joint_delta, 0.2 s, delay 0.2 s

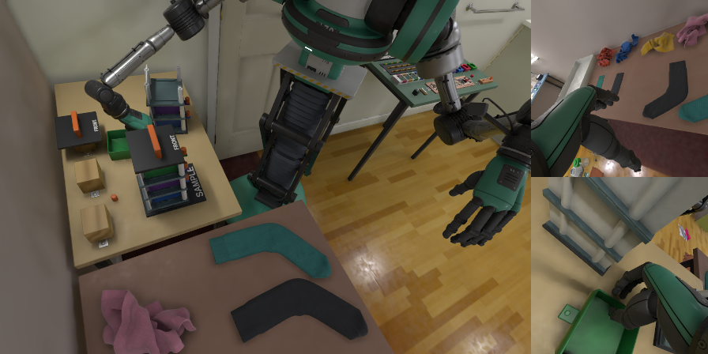R joints 31 43 -33 51 69 -94 -147, 387 -438 839, 13 -13 -98, -72 67 -18, 20, tips 15 31 125, 24 64 126, 6 66 125, -10 40 66, -21 39 59. L joints -3 45 35 124 54 -97 3, 380 430 1175, 0 0 -100, -100 0 0, 96, tips 15 12 123, 21 -106 124, 4 -106 126, -13 -107 122, -28 -104 102. Torso joints 425. Base. Camera 836 139 1599, -58 -14 -80, -45 87 18

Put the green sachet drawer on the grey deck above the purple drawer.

R504492497484495508493485t500508500i500491500m500493501r500500500l500500500 Lt500500500m500500500 B500500500
